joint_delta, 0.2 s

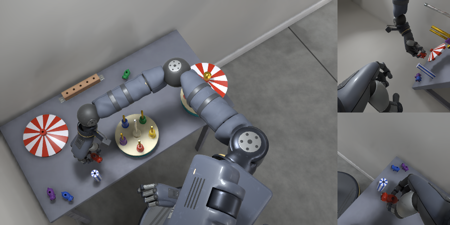R joints 82 17 -95 85 101 -61 -15, 472 45 912, -24 -18 -96, 12 97 -21, 9, tips 15 31 124, 15 65 125, 7 45 62, -10 42 56, -22 41 51. L joints -21 -2 -75 112 -115 -105 57, 240 44 930, 51 61 -60, -63 -21 -75, 25, tips 16 -19 107, 17 -75 107, 6 -43 74, -10 -40 66, -21 -39 59. Torso joints 709. Base. Camera 104 154 2216, 19 -30 -94, -77 -63 4

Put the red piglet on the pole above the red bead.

R512524521527538443421491t501514495i502485496m500500500r500500500l501500501 L500499500500499500500499t500499500i500500500m500500499r500500500l500500500 B500500500
